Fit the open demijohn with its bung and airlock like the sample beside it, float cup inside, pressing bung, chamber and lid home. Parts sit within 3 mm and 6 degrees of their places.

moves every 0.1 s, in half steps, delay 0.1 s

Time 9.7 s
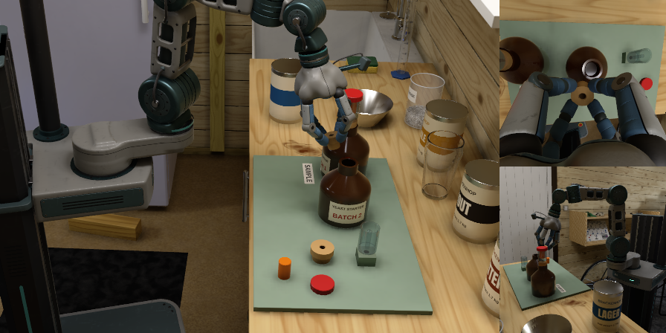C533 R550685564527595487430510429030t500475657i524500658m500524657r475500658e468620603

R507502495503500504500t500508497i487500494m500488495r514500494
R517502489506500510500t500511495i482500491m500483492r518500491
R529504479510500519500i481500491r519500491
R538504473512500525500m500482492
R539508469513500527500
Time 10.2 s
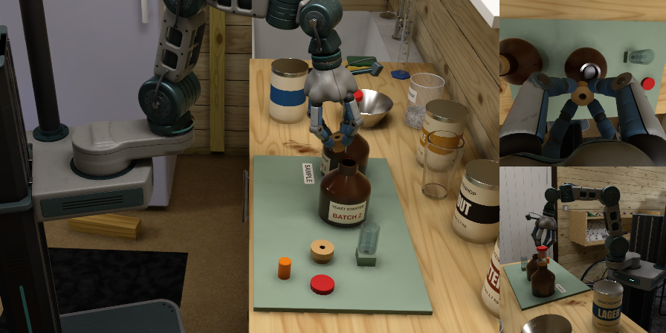C533 R555686560515599493429506430029t500475657i524500657m500524657r476500657e480623595

R535512473514500525500
R523516483508500518500
R511522492505500512500
R503520504503498504500
R500518500
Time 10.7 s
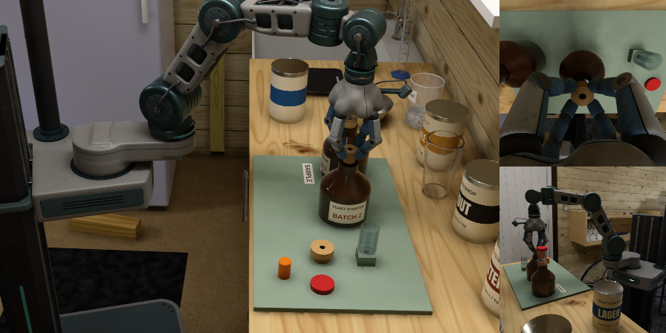C533 R560691556500600500429500430029t500475657i524500657m500524657r476500657e495629585

R498510499
hold
hold
R500500500
R500502500t500514494i476500487m500477488r525500487
R500508500t500526486i459500472m500460473r541500472
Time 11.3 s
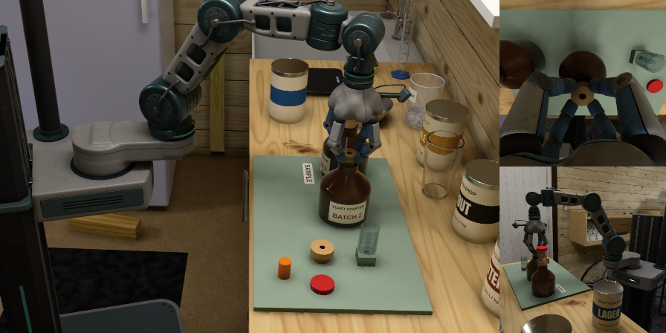C533 R560692556500600500429500430029t500475657i524500657m500524657r476500657e494629585

R500516500t500536475i448500453m500448454r553500453
R500520500t500537475i447500452m500448453r553500452
R500518500t500536475
R500520500r552500451
R501526498
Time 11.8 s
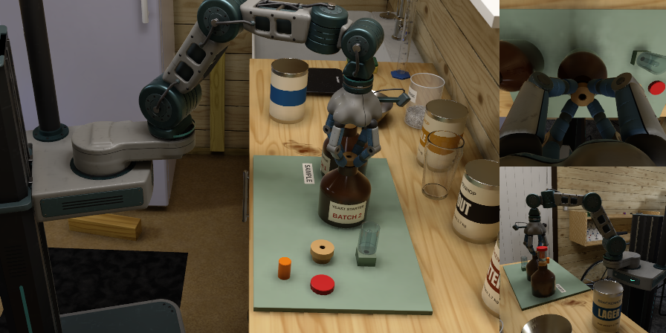C533 R560695556501600500429501430027t500477656i523500657m500523657r477500657e494629586

R501528498t500536475r552500453
R501532498
hold
R501530498
R501520498
R501508498
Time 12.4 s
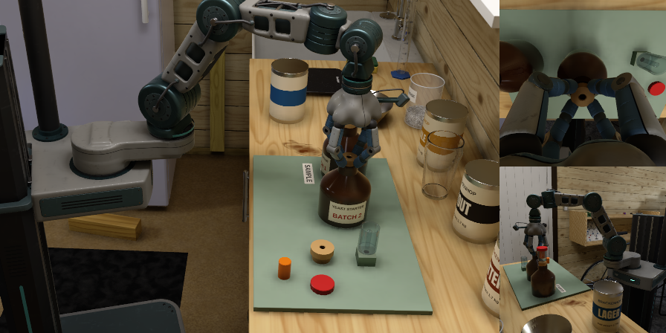C533 R560695556501600499429501430027t500476656i523500657m500522657r477500657e494629586

R501500498
R499496497
R498496499
hold
hold
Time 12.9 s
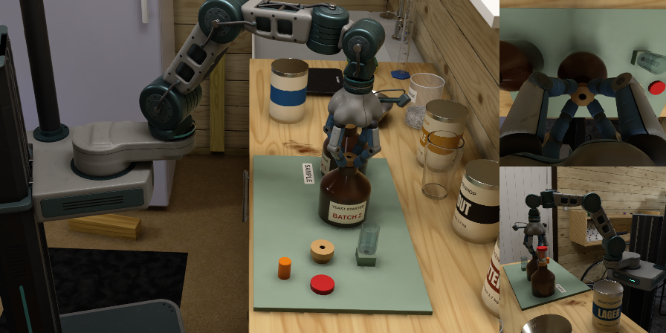C533 R560695556500600500429500430027t500476656i523500657m500523657r477500657e494629586

Rt500520489i468500481m500469481r531500481
R498498499t500501500i501500500m500501500r501500500
R498500499t500498500i502500500m500502500r498500500
Rt500496500i504500500m500504500r496500500
Rt500490500i511500500m500511500r489500500
R501496498t500487500i513500499m500513500r487500499
R501482498498500499500t500492501i509500500m500509500r491500500
